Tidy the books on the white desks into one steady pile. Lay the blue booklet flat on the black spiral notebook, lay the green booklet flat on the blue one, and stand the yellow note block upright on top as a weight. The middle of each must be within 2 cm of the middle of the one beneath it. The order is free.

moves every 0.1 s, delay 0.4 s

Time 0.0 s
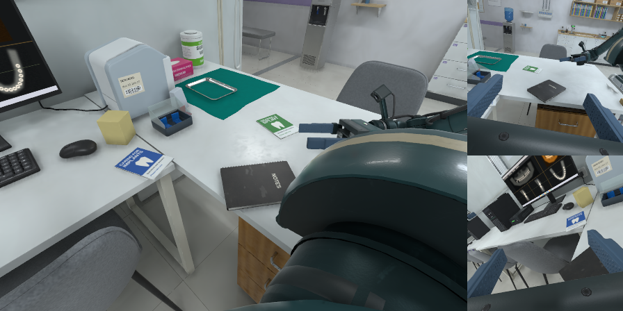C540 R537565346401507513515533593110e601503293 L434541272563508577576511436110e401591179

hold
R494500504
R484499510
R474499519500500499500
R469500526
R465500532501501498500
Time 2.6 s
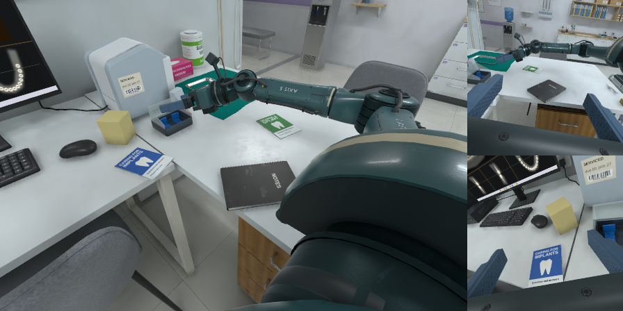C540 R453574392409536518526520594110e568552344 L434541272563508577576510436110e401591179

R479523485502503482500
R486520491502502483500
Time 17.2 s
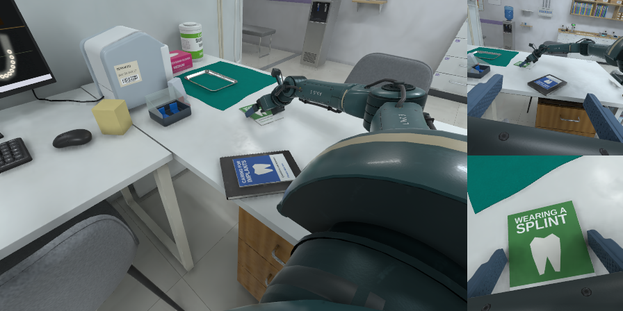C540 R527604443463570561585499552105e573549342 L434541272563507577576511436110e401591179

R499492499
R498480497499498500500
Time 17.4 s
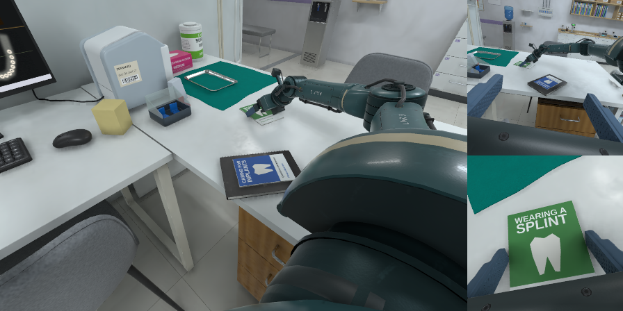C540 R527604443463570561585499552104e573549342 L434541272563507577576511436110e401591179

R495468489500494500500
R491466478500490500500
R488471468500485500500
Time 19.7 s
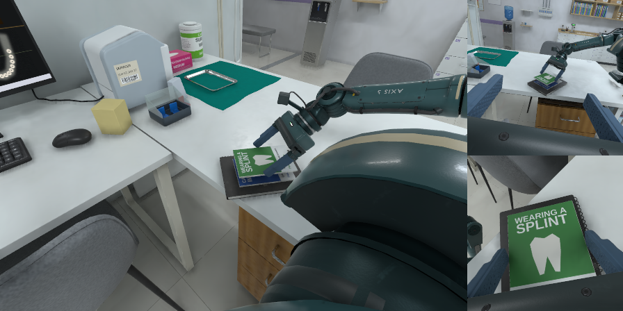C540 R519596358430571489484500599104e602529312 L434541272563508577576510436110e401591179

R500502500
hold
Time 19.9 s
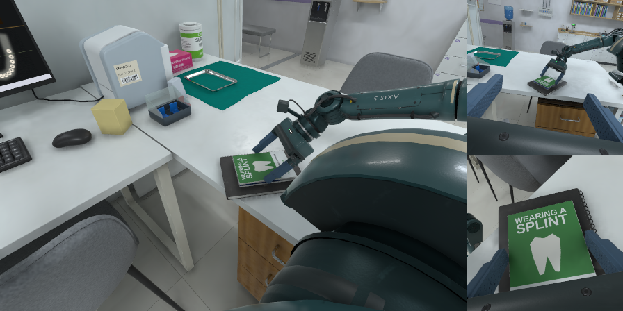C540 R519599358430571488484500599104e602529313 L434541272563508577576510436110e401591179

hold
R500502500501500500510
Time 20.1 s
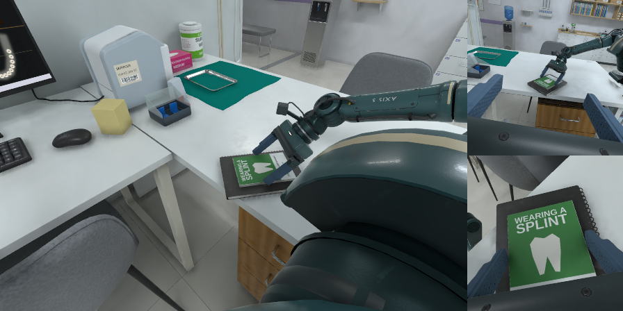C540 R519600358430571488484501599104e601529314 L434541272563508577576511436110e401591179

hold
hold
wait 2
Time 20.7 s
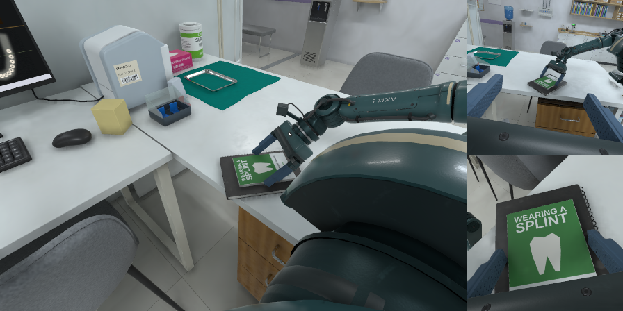C540 R518601358430571488484500599110e601529314 L434541272563508577576510436110e401591179

R500472500e506497489
R501460500
R500453501
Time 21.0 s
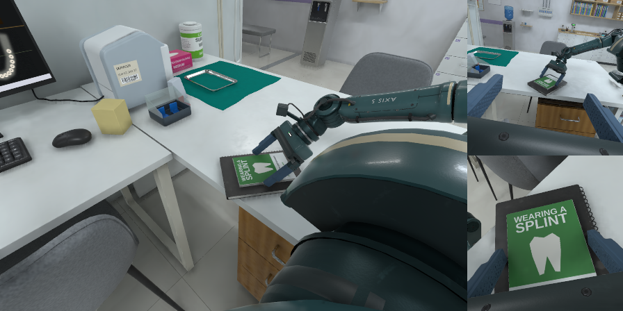C540 R519600358430571489484500599110e601529314 L434541272563508577576510436110e401591179

R495448503499502501500
R488448507499505502500
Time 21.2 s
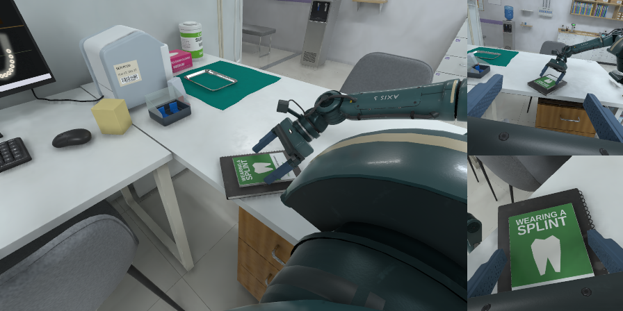C540 R518595358430571489484500599110e603529311 L434541272563508577576511436110e401591179

R478452511499506503500
R467459515500507503500
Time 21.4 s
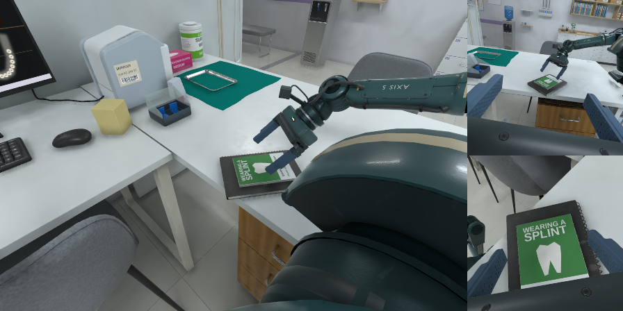C540 R519584358430571489484499599110e604527309 L434541272563508577576511436110e401591179

R457471518500507503500
R451482521500507504500
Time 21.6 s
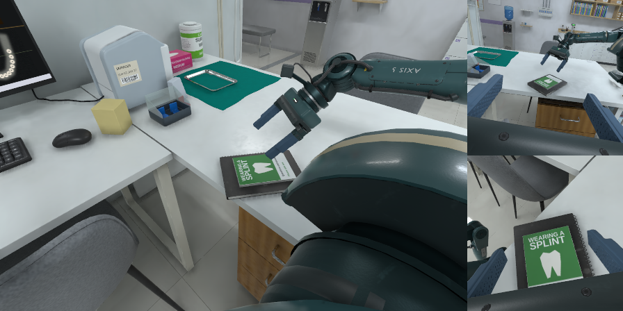C540 R516573360429570491488500599110e604526308 L434541272563507577576511436110e401591179

R449492523500508505500
R448497523500509505500
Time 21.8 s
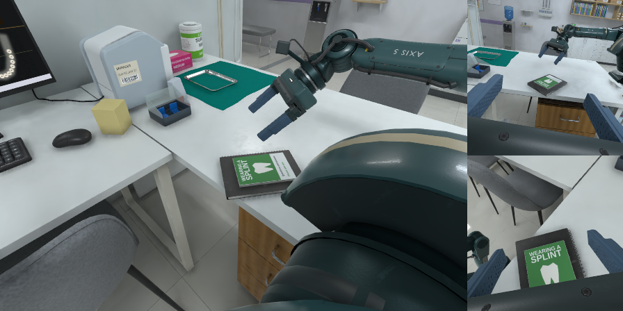C540 R509564363428569495493500600110e602526312 L434541272563507577576511436110e401591179

R446499524500509504500
R447500525500509504500
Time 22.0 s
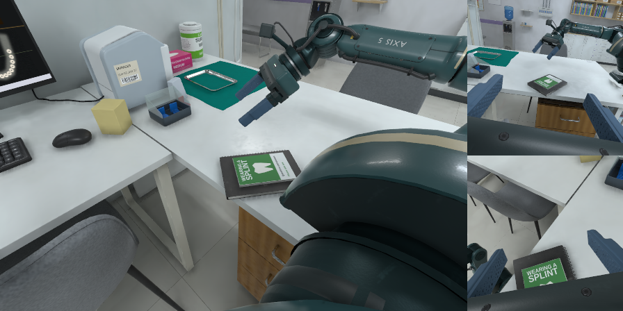C540 R499560367426567499498500600110e597528320 L434541272563507577576510436110e401591179

R448500526501509504500
R449499526501509504500e457524527
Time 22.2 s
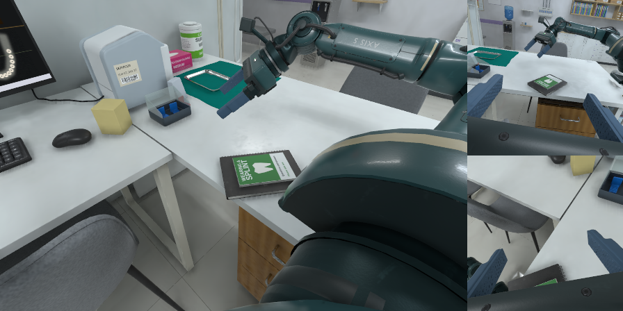C540 R488559372424565503504500600110e591533328 L434541272563508577576511436110e401591179

R448500526501509504500
R448500526502509504500
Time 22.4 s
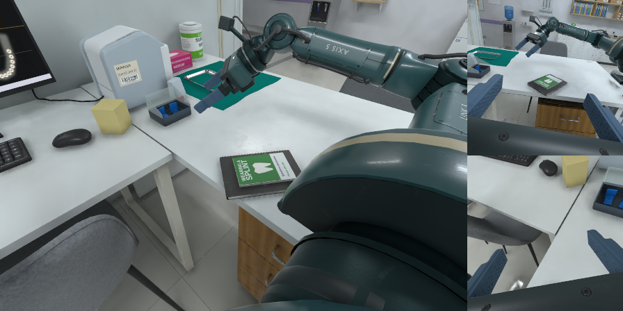C540 R476559378423563508511501599110e582540337 L434541272563508577576510436110e401591179

R448501526502509504500
R449500526502509504500
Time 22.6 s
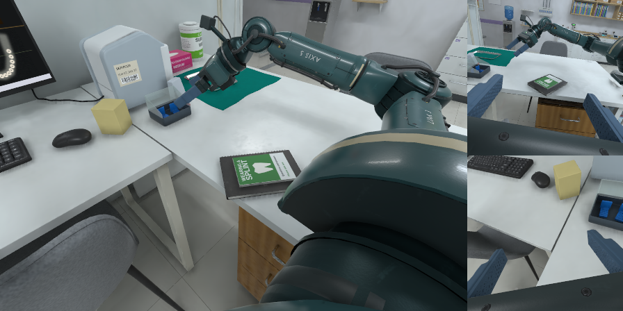C540 R465559383421560513517501599110e572545343 L434541272563508577576511436110e401591179

R448500527501509504500
R449501526501508503500
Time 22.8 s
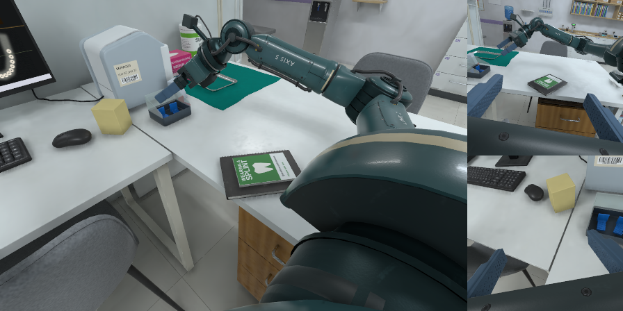C540 R454559389421558519524500597110e561549347 L434541272563508577576511436110e401591179

R450501525502508503500
R453501523503507502500
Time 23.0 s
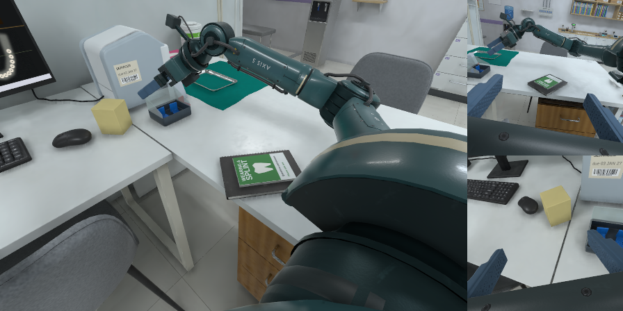C540 R443558395421556525530500595110e550552350 L434541272563508577576511436110e401591179

R460502519502506502500
R470502514502504501500
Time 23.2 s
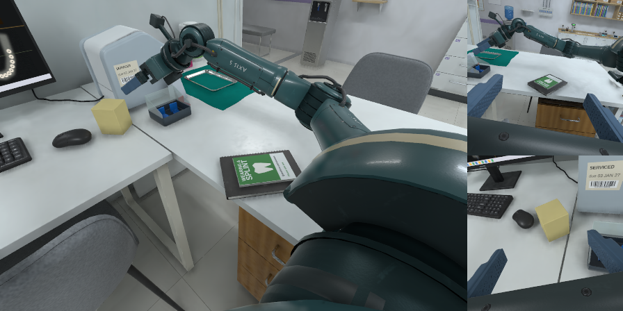C540 R432559400421554529535501594110e538552351 L434541272563508577576511436110e401591179

R484501508
R495500503501501500500
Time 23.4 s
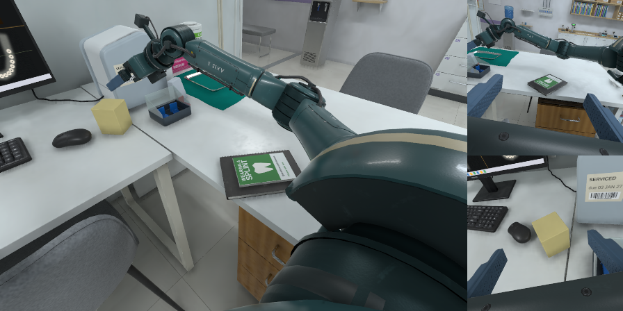C540 R421559405421552534540501592110e527552351 L434541272563508577576511436110e401591179

R500500501
hold
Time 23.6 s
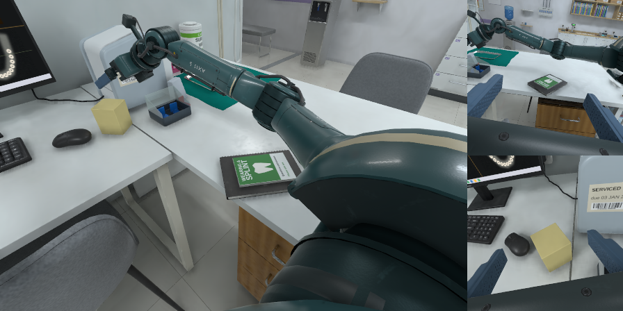C540 R414559408422551537543501590110e519551350 L434541272563508577576510436110e401591179

hold
R500500500
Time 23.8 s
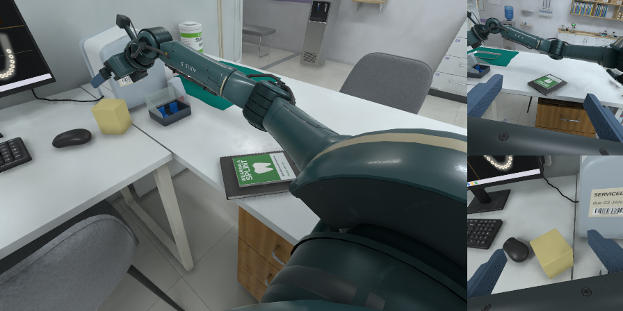C540 R413559409422550537543500590110e517551350 L434541272563508577576511436110e401591179

R500503500 L500502500
R500509500e501508500 L500509500e500509500
R500518500e501516501 L500517500e500518500
R500523500e501522500 L500523500e501522499
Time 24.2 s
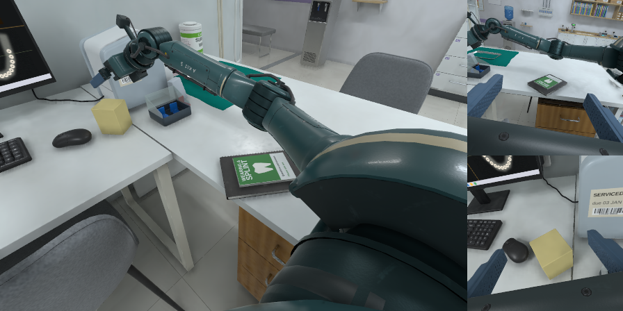C540 R413559409422550538544500590110e517551350 L434541272563508577576511436110e401591179

R500524500e501522500 L500524500e502522498
R500522500e500521500 L500522500e501521499
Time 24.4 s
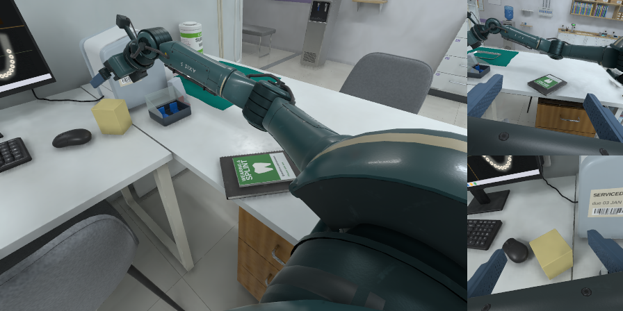C540 R413560409422550538544500590110e517552350 L434541272563508577576511436110e401592178

R500516500e499518500 L500516500e497518502
R499507500 L500507500e496510503
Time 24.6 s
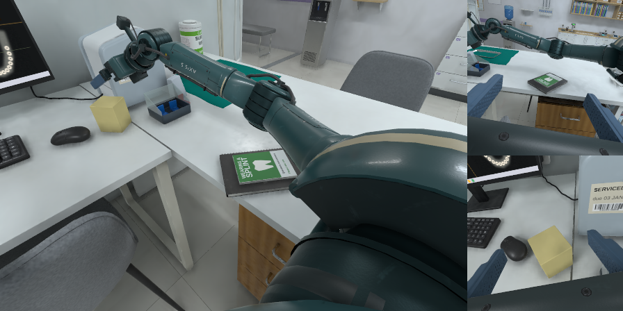C540 R413560409422550538544500590110e517552350 L434541272563508577576510436110e402593178

hold
R500499500
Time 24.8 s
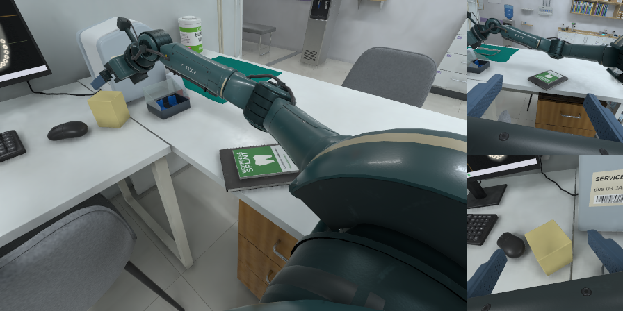C540 R413561409422550538544500590110e518552350 L434542272563507577576510436110e402593178

hold
hold
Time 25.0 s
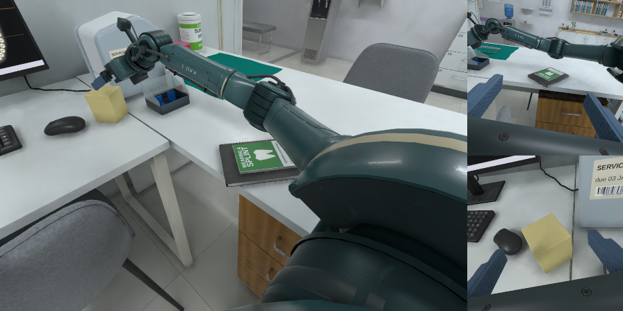C540 R413559409422550538544500590110e517551350 L434541272563507577576511436110e401591179

R495509502
R490518505500501500500
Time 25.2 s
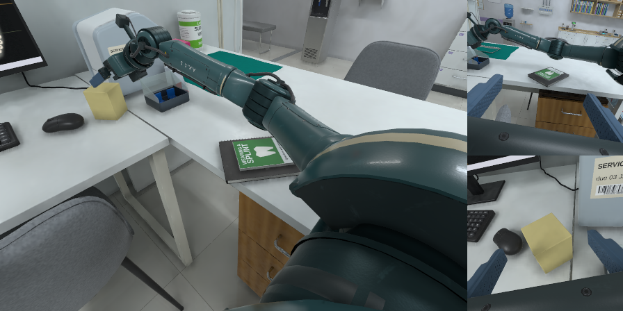C540 R413559409422550538544500590110e517550350 L434540272563507577576511436110e401591179

R484526508
R482529510500501501500
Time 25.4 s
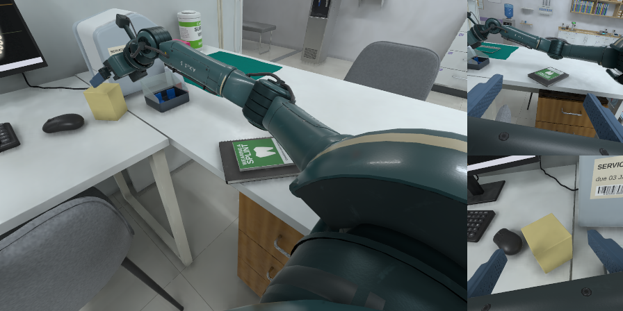C540 R413559409422550538544500590110e517550350 L434541272563508577576511436110e401591179

R482530510
R484528509500502500500
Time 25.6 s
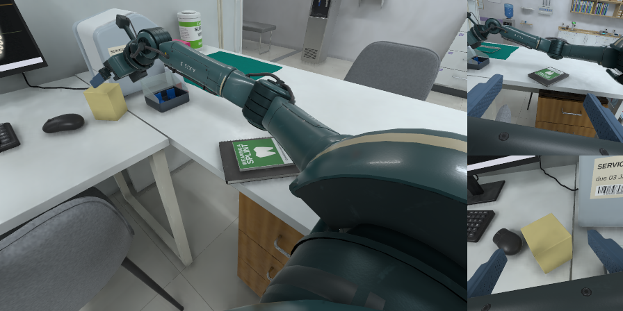C540 R412561410422550538544500590110e515551349 L434541272563508577576511436110e401591179

R487521507
R490515506
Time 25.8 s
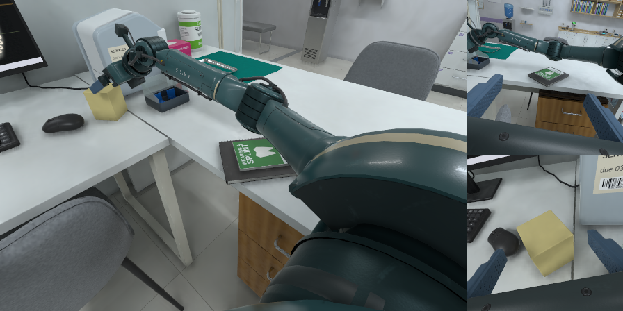C540 R408567411423550538544500590110e509553347 L434541272563508577576511436110e401591179

R495508504
R498503501
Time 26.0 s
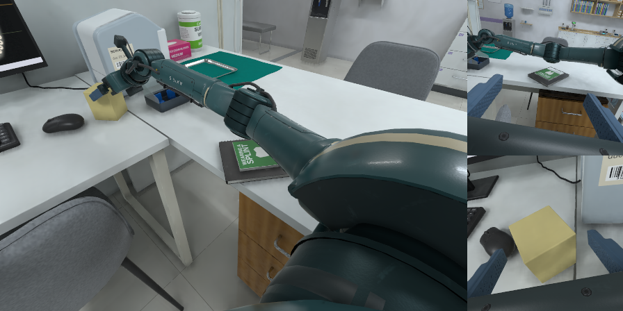C540 R404574414422550539545500589110e503554344 L434541272563508577576510436110e401591179

hold
R500500500
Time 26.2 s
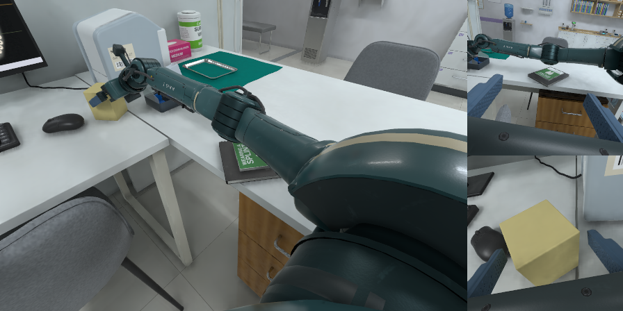C540 R402578415423550539546500589110e498553342 L434541272563508577576510436110e401591179

R500501500500500500460
R500501500500500500460
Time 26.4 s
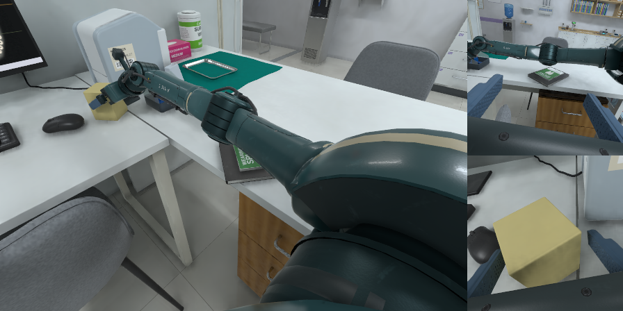C540 R401579416423550539546500589110e497553341 L434541272563508577576511436110e401591179

R500500500500500500460
R500500500500500500463
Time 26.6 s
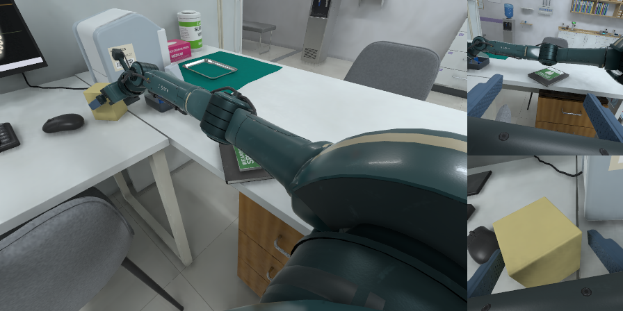C540 R401579416423550540546500589110e497553341 L434541272563508577576511436110e401591179

hold
hold
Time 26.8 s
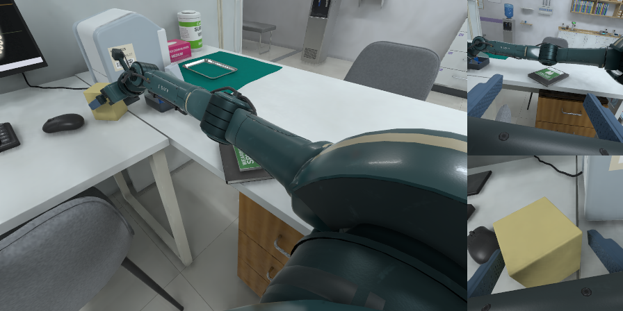C540 R401579416423550540546500589105e497553341 L434541272563508577576511436110e401591179

hold
hold
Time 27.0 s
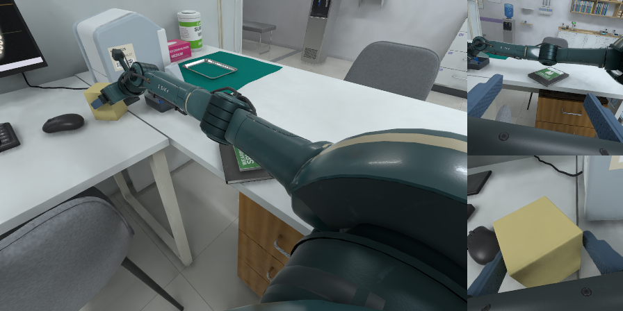C540 R401579415423550540546500589089e497553341 L434541272563508577576510436110e401591179

hold
hold
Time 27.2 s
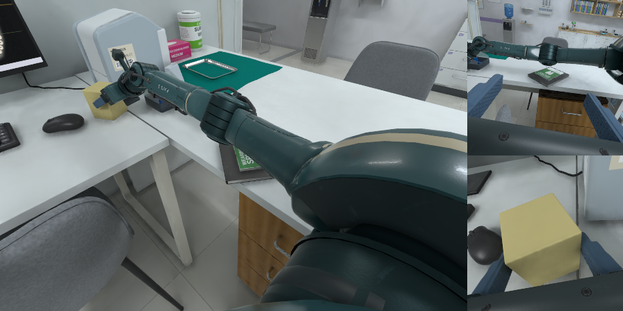C540 R401579416423550540546500589079e497553341 L434541272563508577576510436110e401591179

R501488500
R502476499
R507464496500498500500
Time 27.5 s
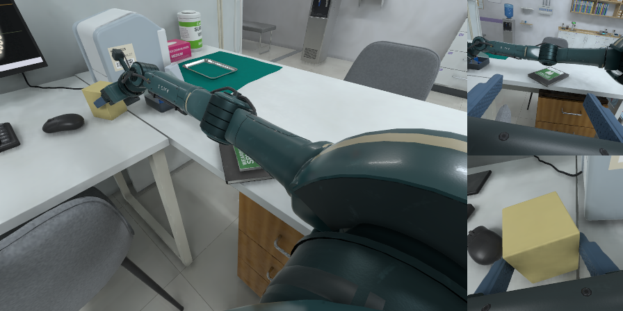C540 R401579416423550540546500589078e497553341 L434541272563508577576510436110e401591179

R510462493501495501490
R508474496501496501490
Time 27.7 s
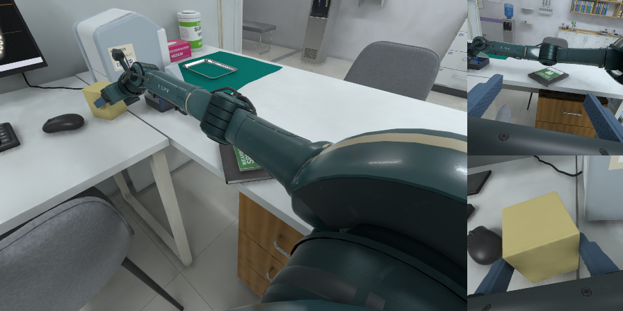C540 R401578415423550539546500589077e497552341 L434541272563508577576510436110e401591178

R503490498500499500490
R500498500500500500500
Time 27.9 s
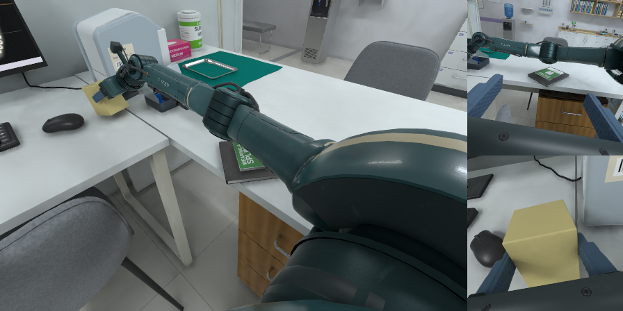C540 R402571415423551538545500589075e500550343 L434541272563507577576510436110e401591179

R500499500
hold
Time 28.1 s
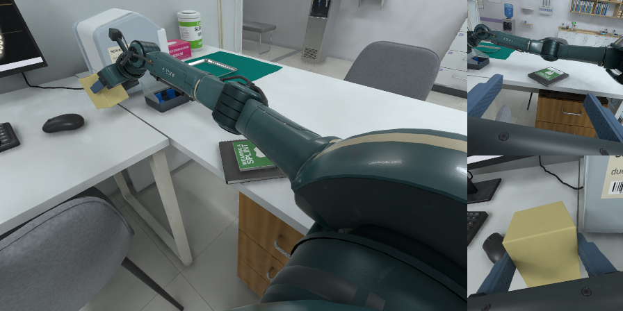C540 R404565414421550536542500591075e503549345 L434541272563508577576511436110e401591179

hold
hold
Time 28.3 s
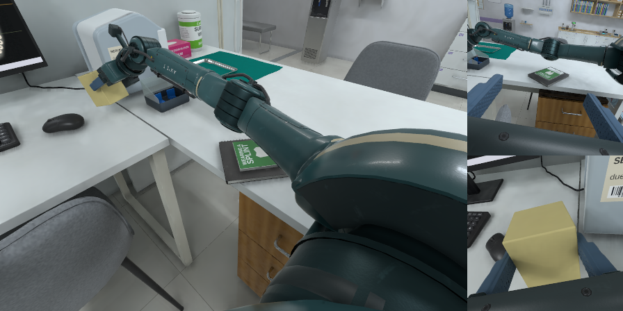C540 R404565414422551536542500591075e504549345 L434541272563508577576510436110e401591179

R511498495500499501500
R522497488500497501500
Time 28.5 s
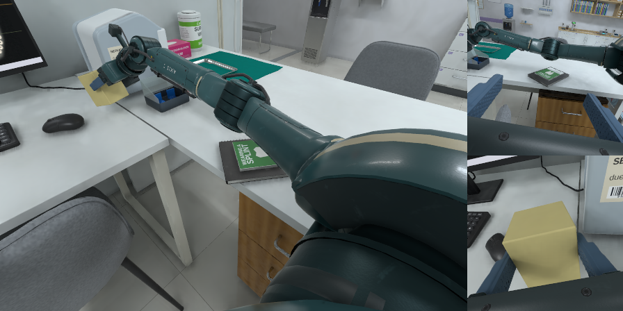C540 R404565414421550536542500591075e503549345 L434541272563508577576510436110e401591179

R534498482501495501500
R539498475500493500500
R543498471500492500500
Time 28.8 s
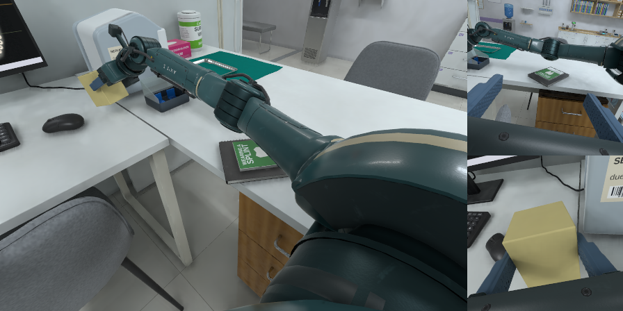C540 R405565413421550536541500591075e506550346 L434541272563507577576510436110e401591179

R545497469500491500500
R545498469500491500500
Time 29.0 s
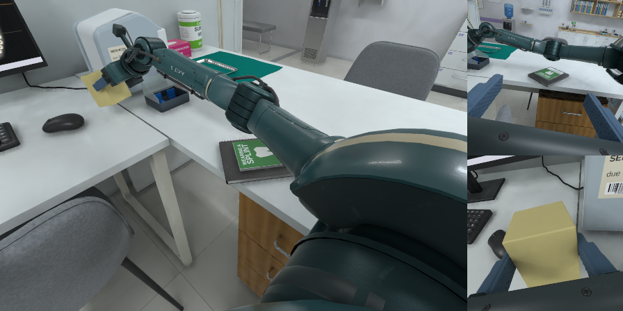C540 R410564410420550534539500592075e517553349 L434541272563508577576510436110e401591178

R546497469500491500500
R547498470500490500500
